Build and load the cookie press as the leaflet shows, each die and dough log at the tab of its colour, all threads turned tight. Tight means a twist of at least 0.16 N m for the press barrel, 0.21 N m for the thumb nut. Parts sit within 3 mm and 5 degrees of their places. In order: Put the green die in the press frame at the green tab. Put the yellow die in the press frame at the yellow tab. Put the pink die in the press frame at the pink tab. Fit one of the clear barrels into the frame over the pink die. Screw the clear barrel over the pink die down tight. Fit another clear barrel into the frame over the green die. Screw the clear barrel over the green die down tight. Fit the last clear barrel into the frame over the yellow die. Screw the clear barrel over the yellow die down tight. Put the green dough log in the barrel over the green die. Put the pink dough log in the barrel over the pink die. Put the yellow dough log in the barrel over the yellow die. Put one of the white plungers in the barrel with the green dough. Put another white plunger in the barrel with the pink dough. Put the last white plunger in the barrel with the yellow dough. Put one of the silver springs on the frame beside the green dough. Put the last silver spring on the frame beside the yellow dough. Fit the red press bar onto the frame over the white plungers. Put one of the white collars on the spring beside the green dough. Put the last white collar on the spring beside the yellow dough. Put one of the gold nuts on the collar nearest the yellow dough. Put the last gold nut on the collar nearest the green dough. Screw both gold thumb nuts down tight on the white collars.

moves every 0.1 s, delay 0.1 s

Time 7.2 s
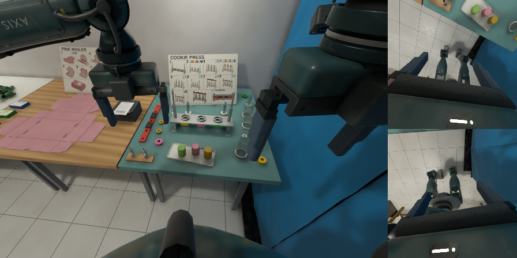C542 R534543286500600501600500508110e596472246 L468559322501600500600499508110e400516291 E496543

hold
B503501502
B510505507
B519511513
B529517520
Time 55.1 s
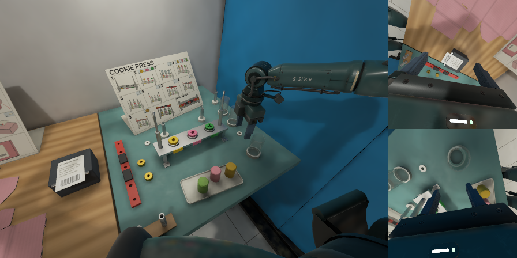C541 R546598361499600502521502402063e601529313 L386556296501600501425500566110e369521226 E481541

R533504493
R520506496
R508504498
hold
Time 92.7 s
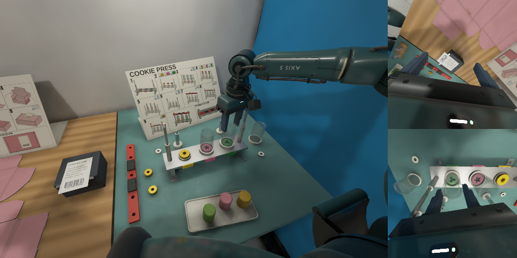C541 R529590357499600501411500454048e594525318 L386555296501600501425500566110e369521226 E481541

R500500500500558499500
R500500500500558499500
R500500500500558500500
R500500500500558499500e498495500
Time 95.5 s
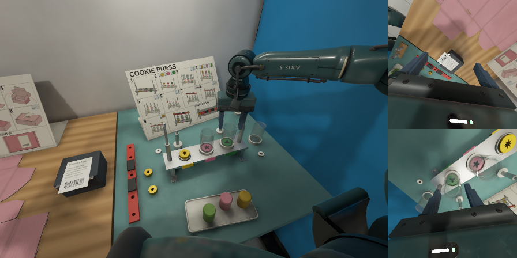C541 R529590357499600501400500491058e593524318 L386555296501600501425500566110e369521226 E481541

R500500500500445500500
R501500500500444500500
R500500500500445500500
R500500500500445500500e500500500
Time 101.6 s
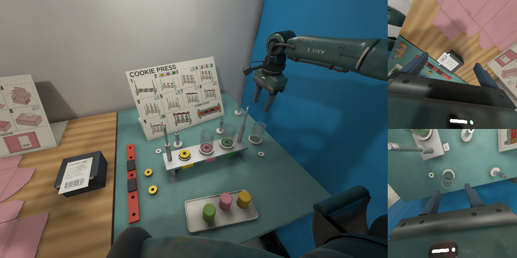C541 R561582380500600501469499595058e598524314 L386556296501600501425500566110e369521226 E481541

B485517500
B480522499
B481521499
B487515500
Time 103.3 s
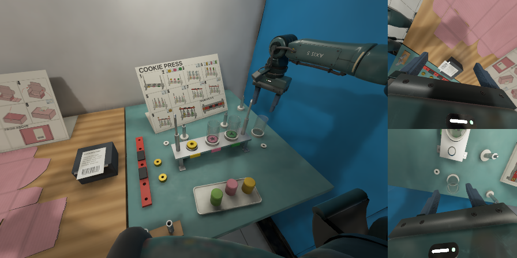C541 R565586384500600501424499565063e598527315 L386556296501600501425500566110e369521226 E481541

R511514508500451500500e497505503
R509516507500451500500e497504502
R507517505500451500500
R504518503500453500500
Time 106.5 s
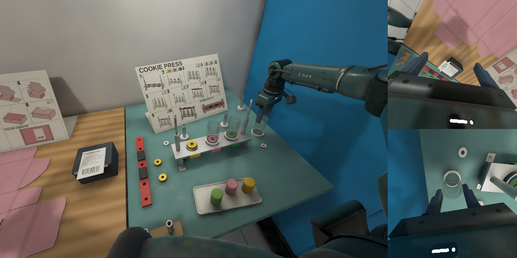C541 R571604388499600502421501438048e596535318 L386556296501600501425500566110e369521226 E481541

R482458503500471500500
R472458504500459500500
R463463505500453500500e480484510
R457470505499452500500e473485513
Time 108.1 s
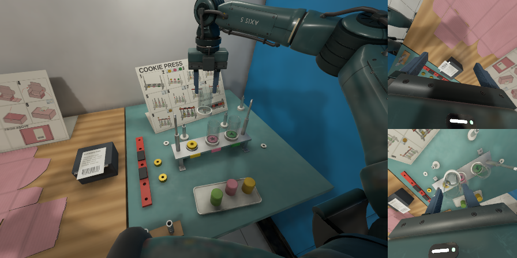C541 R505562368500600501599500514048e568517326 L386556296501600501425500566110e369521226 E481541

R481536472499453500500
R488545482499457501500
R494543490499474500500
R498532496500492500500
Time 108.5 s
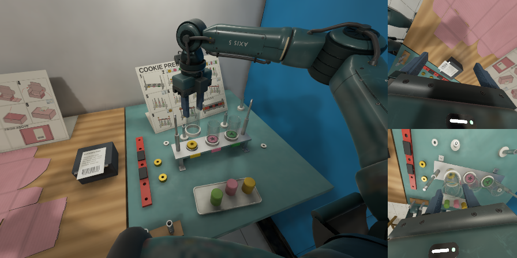C541 R496576355499600501566500575048e567524328 L386556296501600501425500566110e369521226 E481541

R499518499
R500505500
R500499500500500500500
hold
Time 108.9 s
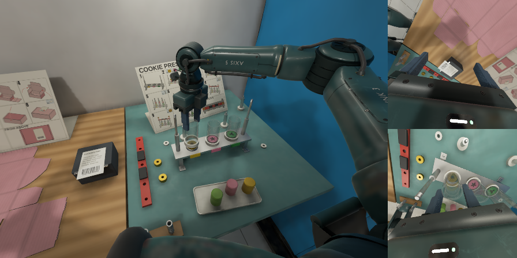C541 R496585354499600500560500580048e567528329 L386556296501600501425500566110e369521226 E481541

hold
hold
R501506500
R501512500501500499500
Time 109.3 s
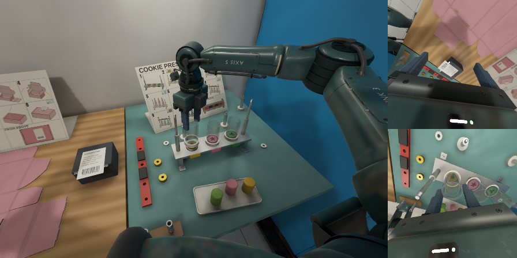C541 R496585354499600501560500580048e567528329 L386556296501600501425500566110e369521226 E481541

R501512500
R500508500500504500500
R500504500500524500500e499498500
R500501500500546500500e500494499
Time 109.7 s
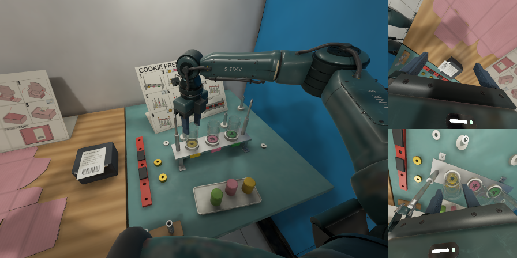C541 R496589354500600501565499576048e567530329 L386556296501600501425500566110e369521226 E481541

R500500500500557500500
R500500500500558500500
R500500500500558500500
R500500500500558500500
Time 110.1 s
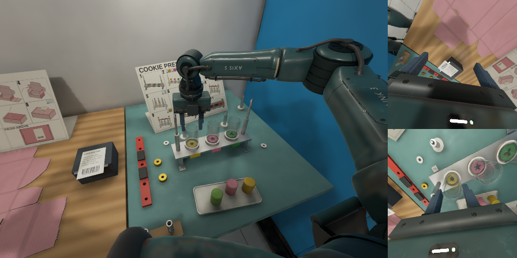C541 R496589354500600500600500502048e567528329 L386556296501600501425500566110e369521226 E481541

R500500500500559500500e500494499
R500500500500558500500
R500500500500558500500
R500500500500559500500
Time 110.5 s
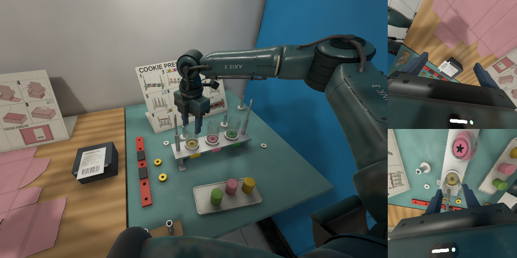C541 R496589354499600500566501425048e567526329 L386555296501600501425500566110e369521226 E481541

R500500500500559500500e500494499
R500500500500558500500
R500500500500558500500
R501500500500558500500
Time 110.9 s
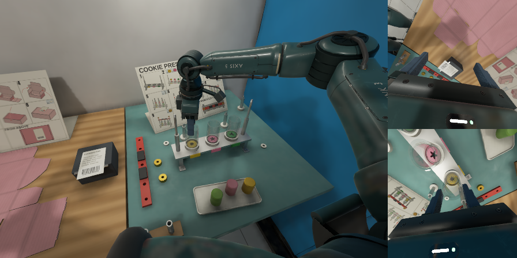C541 R496589354498600501483500401048e567525329 L386556296501600501425500566110e369521226 E481541

R501500500500558500500e498493499
R501500500500558500500
R500500500500558500500
R500500500500558500500
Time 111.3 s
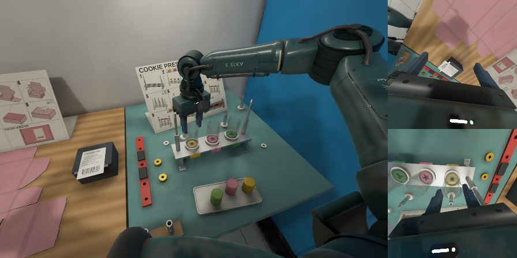C541 R496589354498600501414499450048e567522328 L386556296501600501425500566110e369521226 E481541

R501500500500559500500
R501500500500558500500e497490498
R500500500500558500500
R500500499500559500500
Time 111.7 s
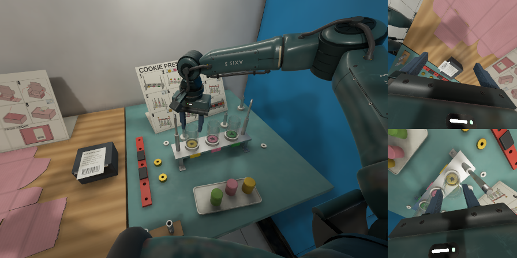C541 R496590354499600502406499535048e566520328 L386556296501600501425500566110e369521226 E481541

R500500499500558500500
R500500499500558500500
R500499500500558500500
R500499500500555500500
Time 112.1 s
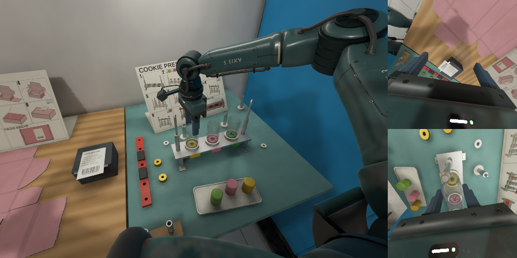C541 R496590354500600502467498594048e564517327 L386556296501600501425500566110e369521226 E481541

R500499500500534500500
R500499500500512500500
hold
hold
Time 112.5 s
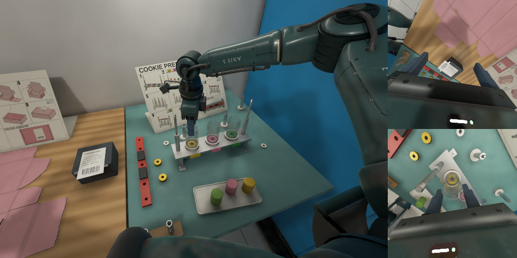C541 R496590354500600501508499600048e563515327 L386556296501600501425500566110e369521226 E481541

R500499500500500500510
hold
hold
hold
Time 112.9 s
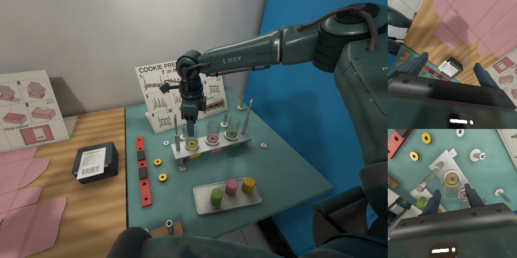C541 R496590354500600501508499600058e563515327 L386556296501600501425500566110e369521226 E481541

R500501500500496500500e499497499
R500501500500478500500
R499500500499458501500
R500500500499449501500
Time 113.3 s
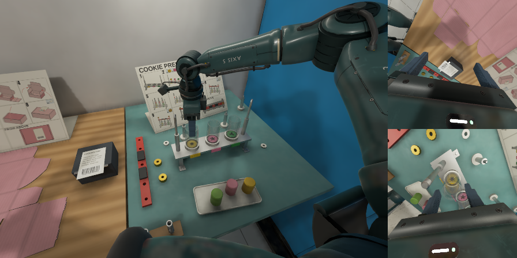C541 R496590354500600501485499599058e563515327 L386556296501600501425500566110e369521226 E481541

R501500500500447500500
R500500500500448500500
R500500500500447500500
R500500500500447500500e501504501
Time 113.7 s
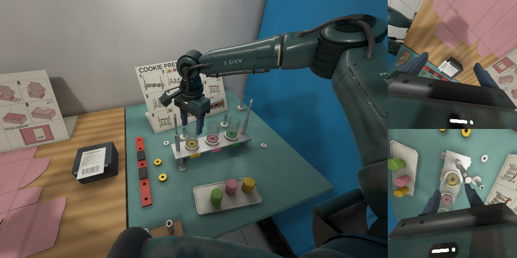C541 R496590354499600501419499559058e565519328 L386556296501600501425500566110e369521226 E481541

R500500500500448500500
R500501500500448500500
R500501500500448500500
R500500500500447500500
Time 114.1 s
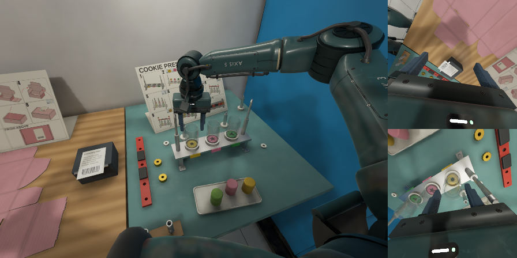C541 R496590354499600501401500484058e566521328 L386556296501600501425500566110e369521226 E481541

R500500500500447500500e501502500
R500500500500448500500
R500499500500447500500
R500500500500447500500
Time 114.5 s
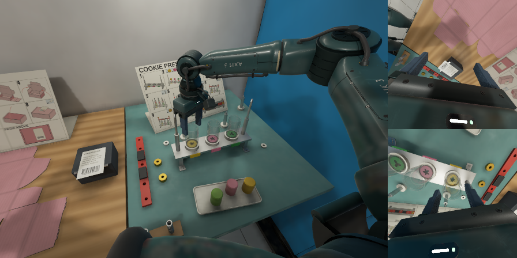C541 R496589354500600501443501418058e566523328 L386555296501600501425500566110e369521226 E481541

R500500500500447500500
R500500500500448500500
R500500500500448500500e501501500
R500501499500447500500
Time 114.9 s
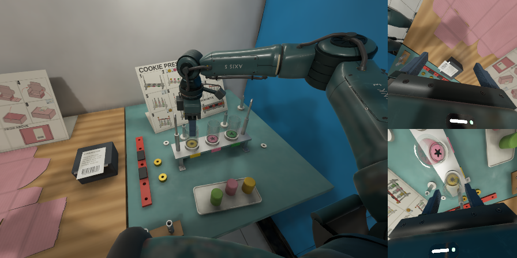C541 R496589354499600501519501402058e567525329 L386555296501600501425500566110e369521226 E481541

R500500499500451500500
R500500500499470500500
R500500501500489500500
hold
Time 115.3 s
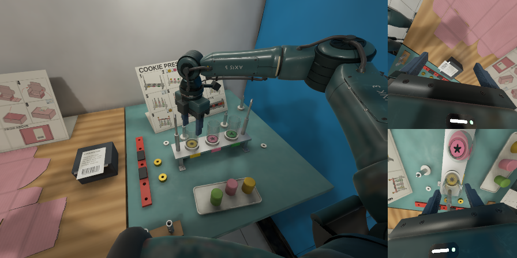C541 R496589354499600501569501427058e567527329 L386555296501600501425500566110e369521226 E481541

hold
R500500500500500500483
hold
hold
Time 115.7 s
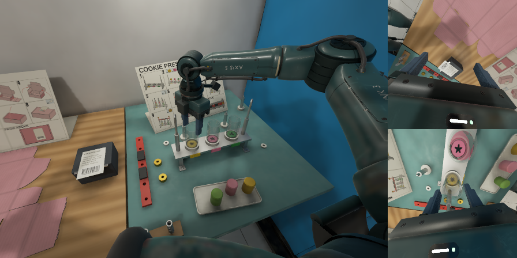C541 R496589354499600501570502428051e567527329 L386555296501600501425500566110e369521226 E481541

hold
R500500499500505500500
R500500499500525500500
R500500499500546500490
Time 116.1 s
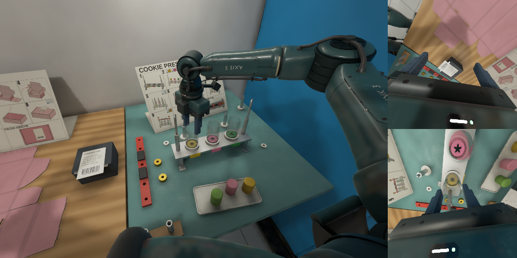C541 R496589354499600501564502423048e567527329 L386555296501600501425500566110e369521226 E481541

R500500499500556500500e499493499
R500500500500559500500
R500500500500559500500
R500500500500558500500
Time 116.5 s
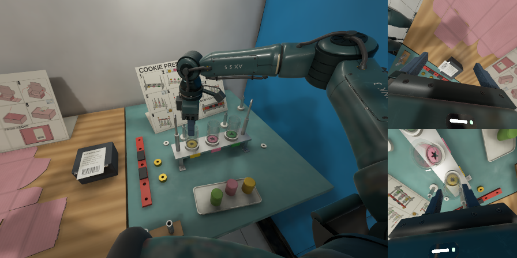C541 R496590354500600501485501401048e567525329 L386556296501600501425500566110e369521226 E481541

R500500500500558500500
R500500500500559500500e498493499
R500500500500559500500
R500500500500558500500
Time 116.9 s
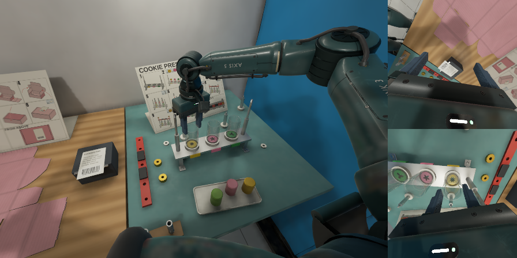C541 R496590354500600501414500449048e566523328 L386556296501600501425500566110e369521226 E481541

R500500500500559500500
R500500500501559500500e498492498
R500500500501559500500
R500500500500558500500
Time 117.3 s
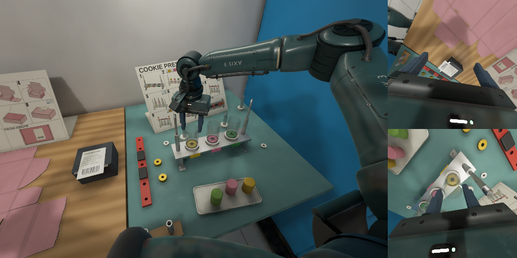C541 R496590354500600501406499534048e565520328 L386556296501600501425500566110e369521226 E481541

R501500500500558500500
R501500500500558500500e498491498
R501500500500558500500
R501500500500555500500
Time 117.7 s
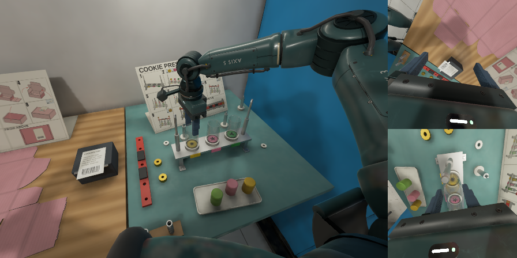C541 R496590354500600501466499594048e564517327 L386556296501600501425500566110e369521226 E481541

R501500500500535500500
hold
hold
hold
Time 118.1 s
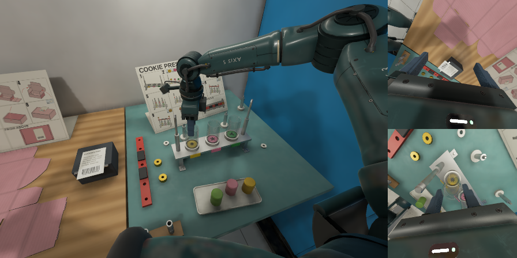C541 R496590354499600500507500600048e564516327 L386556296501600501425500566110e369521226 E481541

R501500500500500500510
hold
hold
hold
R499500500500487500500
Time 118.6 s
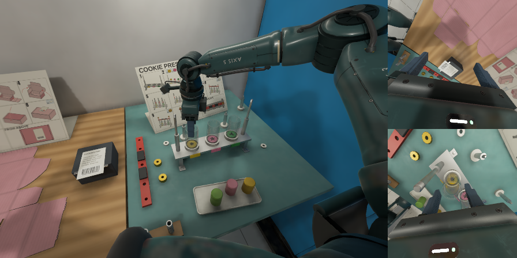C541 R496590354500600500507500600058e564516327 L386556296501600501425500566110e369521226 E481541

R499500500500465500500
R500500500500450500500
R501500500500445500500
R500500500500444500500e502505501
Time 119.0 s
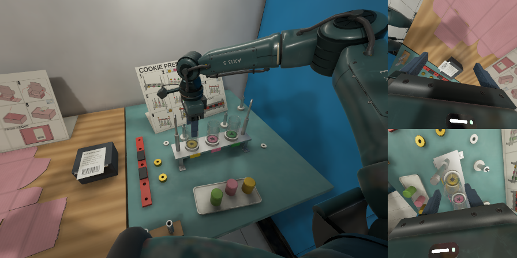C541 R496590354500600501463499593058e564518327 L386556296501600501425500566110e369521226 E481541

R500500500500444500500
R500500500500444500500
R500500500500445500500
R500500500500445500500e501505501
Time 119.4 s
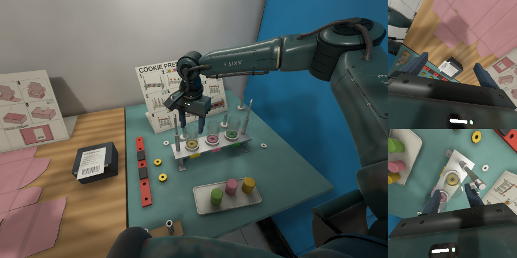C541 R496590354500600501406499534058e565520328 L386556296501600501425500566110e369521226 E481541

R500500500500444500500
R500500500500444500500
R500500500500444500500e502502500
R500500500500444500500
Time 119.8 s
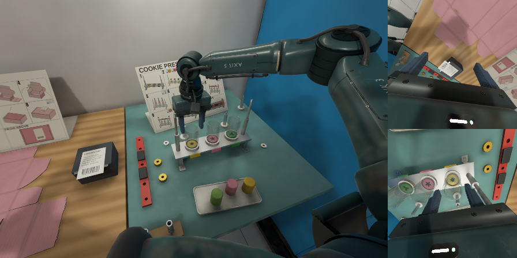C541 R496590354500600501412500453058e566523328 L386555296501600501425500566110e369521226 E481541

R500500500500445500500
R500500500500445500500
R500500500500445500500
R500500500500445500500
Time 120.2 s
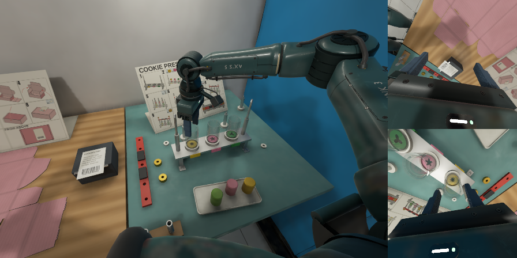C541 R496590354499600501476501403058e566525329 L386556296501600501425500566110e369521226 E481541

R500501499499444500500e501502500
R500500500499457500500
R500499500500479500500
R500500500
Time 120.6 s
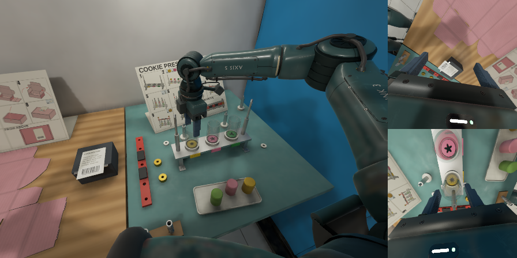C541 R496590354499600501550501413058e567526329 L386556296501600501425500566110e369521226 E481541

hold
hold
R500500500500500500483
hold
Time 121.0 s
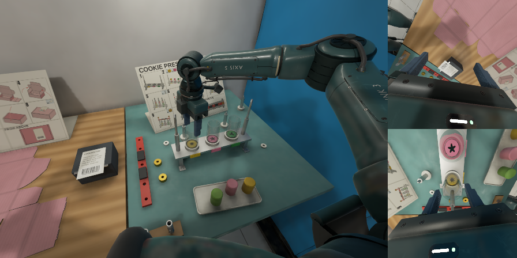C541 R496590354499600501554501416058e567526329 L386555296501600501425500566110e369521226 E481541

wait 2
R500500499
hold
R500500499500512500490
R500500499500534500500
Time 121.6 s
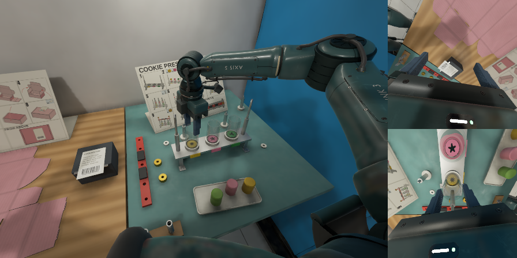C541 R496590354499600501554501416048e567526329 L386555296501600501425500566110e369521226 E481541

R500500499500548500500
R500500499500553500500
R500500500500553500500e499494499
R500500500500553500500
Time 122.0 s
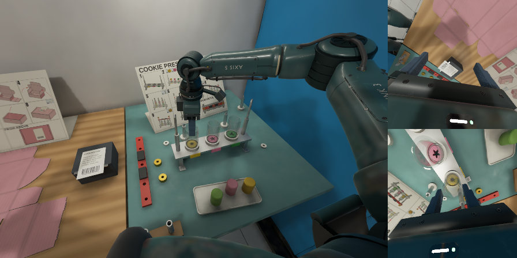C541 R496590354499600501494501400048e567525329 L386555296501600501425500566110e369521226 E481541

R500500500500553500500
R500500500500554500500
R500500500500554500500
R500500500500554500500e498493499
